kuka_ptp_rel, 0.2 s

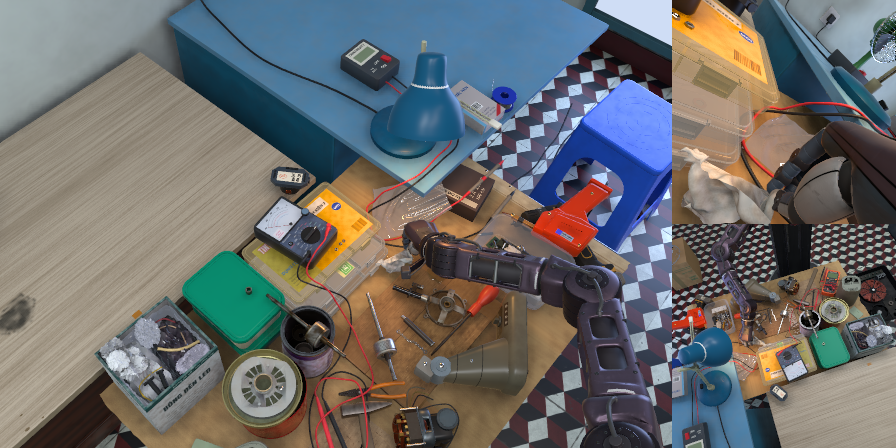R joints 54 61 -77 74 28 -44 77, 567 -448 41, 14 -9 -99, 83 -53 17, 0, tips 11 38 103, 17 45 106, 3 46 104, -10 40 102, -24 42 92. Torso joints 541. Camera 246 240 1244, 33 -44 -84, -76 -65 4

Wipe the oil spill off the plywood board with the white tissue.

PTP_REL {A1 -0.05, A2 0.04, A3 0.02, A4 0.13, A5 -0.07, A6 -0.07, A7 0.09}
GRIP(0.6)
